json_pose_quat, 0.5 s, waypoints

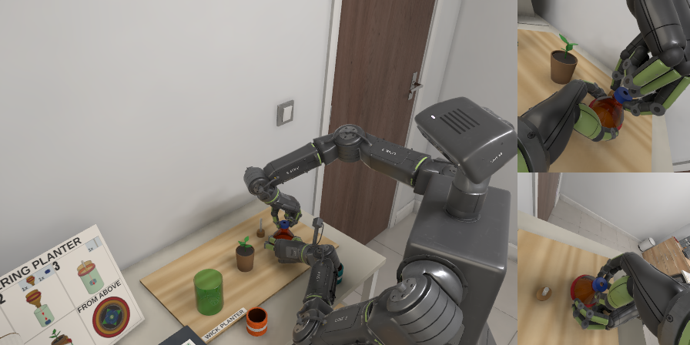R 501 -227 111, -1 -1 -100, -65 -76 1, 25, tips 13 26 124, 24 66 125, 6 65 125, -10 43 56, -22 42 51. L 499 -221 46, 45 -77 -46, -86 -51 2, 69, tips 17 -6 124, 24 -87 126, 6 -94 125, -10 -43 55, -22 -42 51. Base. Camera 58 805 982, 40 -76 -52, -88 -47 1
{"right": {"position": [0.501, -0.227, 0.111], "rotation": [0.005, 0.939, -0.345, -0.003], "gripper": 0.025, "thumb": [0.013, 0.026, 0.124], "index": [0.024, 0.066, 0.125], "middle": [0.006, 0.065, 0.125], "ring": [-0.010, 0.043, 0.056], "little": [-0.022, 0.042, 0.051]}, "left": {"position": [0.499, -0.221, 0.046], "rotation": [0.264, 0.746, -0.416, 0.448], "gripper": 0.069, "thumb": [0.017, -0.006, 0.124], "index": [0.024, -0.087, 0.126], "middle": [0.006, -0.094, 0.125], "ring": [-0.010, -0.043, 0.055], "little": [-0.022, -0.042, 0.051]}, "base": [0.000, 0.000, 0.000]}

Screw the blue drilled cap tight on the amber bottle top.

{"right": {"position": [0.502, -0.228, 0.112], "rotation": [0.002, 0.997, -0.077, 0.000], "gripper": 0.046, "thumb": [0.014, 0.015, 0.124], "index": [0.023, 0.077, 0.126], "middle": [0.006, 0.078, 0.125], "ring": [-0.010, 0.041, 0.062], "little": [-0.021, 0.040, 0.055]}, "left": {"position": [0.498, -0.222, 0.046], "rotation": [0.263, 0.746, -0.417, 0.448], "gripper": 0.055, "thumb": [0.015, -0.017, 0.124], "index": [0.024, -0.084, 0.126], "middle": [0.006, -0.086, 0.125], "ring": [-0.010, -0.044, 0.055], "little": [-0.021, -0.041, 0.051]}}
